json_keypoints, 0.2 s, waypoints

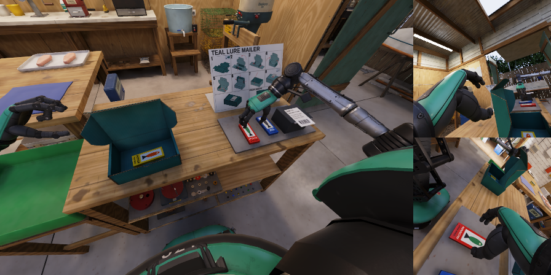R 451 -355 88, -1 0 -100, 5 100 0, 65, tips 15 7 124, 24 87 126, 6 87 125, -10 40 66, -21 39 60. L 514 275 212, -1 -94 -35, -36 33 -87, 59, tips 15 -10 124, 24 -84 126, 6 -84 125, -10 -40 66, -21 -39 60. Base. Head -18 46. Camera 112 -25 496, 60 -22 -77, -31 -95 3
{"right": {"points": [451.8, -355.0, 208.2, 448.8, -397.0, 88.1, 453.0, -312.0, 88.4], "thumb": [14.6, 6.8, 124.2], "index": [23.6, 86.6, 125.5], "middle": [6.3, 87.0, 125.1], "ring": [-9.8, 39.6, 65.6], "little": [-21.4, 38.8, 59.7]}, "left": {"points": [515.3, 387.4, 253.7, 499.5, 287.9, 177.4, 528.2, 261.9, 246.7], "thumb": [15.4, -9.6, 124.1], "index": [23.6, -83.7, 125.5], "middle": [6.1, -84.2, 125.5], "ring": [-9.8, -40.4, 66.3], "little": [-21.4, -38.9, 60.0]}, "base": [0.0, 0.0, 0.000], "head": [-0.316, 0.798]}

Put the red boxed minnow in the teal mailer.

{"right": {"points": [456.5, -358.3, 169.8, 453.3, -400.5, 49.6, 458.3, -315.3, 49.9], "thumb": [14.7, 6.5, 124.2], "index": [23.6, 86.7, 125.5], "middle": [6.3, 87.5, 125.1], "ring": [-9.8, 39.9, 65.3], "little": [-21.2, 38.8, 59.7]}, "left": {"points": [515.8, 386.8, 254.2, 499.7, 287.8, 177.3, 528.5, 261.2, 246.6], "index": [23.6, -83.4, 124.8], "middle": [6.1, -85.2, 125.5], "ring": [-9.6, -40.6, 65.1], "little": [-20.9, -38.7, 59.1]}, "base": [-0.3, -0.4, 0.000], "head": [-0.315, 0.798]}
